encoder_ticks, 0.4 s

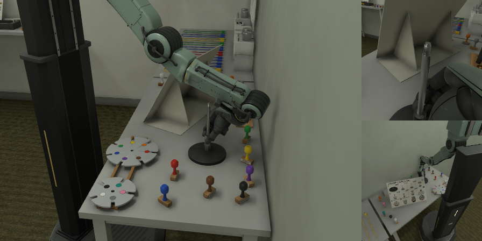R joints -4 37 35 25 -111 -103, 489 89 77, -44 -23 -87, -46 89 0, 18, tips 20 37 148, 31 74 150, 8 75 150, -13 49 80. Torso joints 798. Base. Camera 956 -896 728, -45 76 -47, 86 51 0
2003,2463,2449,2331,784,879,18,20,37,148,31,74,150,8,75,150,-13,49,80,798,0,0,2048

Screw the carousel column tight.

2059,2394,2575,2420,796,1028,15,20,39,149,30,72,150,8,74,150,-13,49,79,798,0,0,2048
